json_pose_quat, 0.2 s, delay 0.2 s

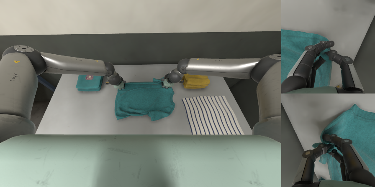R 596 -196 881, 44 0 -90, -90 2 -44, 0, tips 0 -1 141, 23 -5 141, 0 15 149, -23 -3 143. L 596 158 859, 44 2 -90, 90 2 44, 0, tips 0 -1 141, 23 6 141, 0 -15 149, -23 3 143. Base. Head 0 60. Camera 124 0 1543, 49 0 -87, 0 -100 0
{"right": {"position": [0.596, -0.196, 0.881], "rotation": [0.162, -0.682, 0.696, -0.157], "gripper": 0.000, "thumb": [0.000, -0.001, 0.141], "index": [0.023, -0.005, 0.141], "middle": [0.000, 0.015, 0.149], "ring": [-0.023, -0.003, 0.143]}, "left": {"position": [0.596, 0.158, 0.859], "rotation": [0.157, 0.682, 0.696, 0.164], "gripper": 0.000, "thumb": [0.000, -0.001, 0.141], "index": [0.023, 0.006, 0.141], "middle": [0.000, -0.015, 0.149], "ring": [-0.023, 0.003, 0.143]}, "base": [0.000, 0.000, 0.000], "head": [0.001, 1.050]}

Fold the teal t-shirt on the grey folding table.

{"right": {"position": [0.577, -0.196, 0.884], "rotation": [0.223, -0.671, 0.672, -0.221], "thumb": [0.000, 0.013, 0.132], "index": [0.023, -0.005, 0.142], "middle": [0.000, -0.006, 0.141], "ring": [-0.023, -0.006, 0.141]}, "left": {"position": [0.583, 0.159, 0.862], "rotation": [0.220, 0.664, 0.678, 0.227], "thumb": [0.000, -0.015, 0.133], "index": [0.023, 0.007, 0.141], "middle": [0.000, 0.008, 0.140], "ring": [-0.023, 0.006, 0.141]}, "head": [0.002, 1.047]}
